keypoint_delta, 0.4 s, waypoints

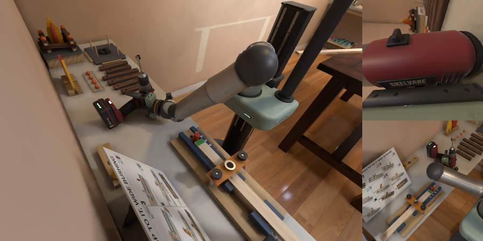R -178 524 623, -92 9 39, 13 99 7, 59. Base. Camera 588, 6 71 70, 100 -8 0

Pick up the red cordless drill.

R512440493497555503511532476 B500500500
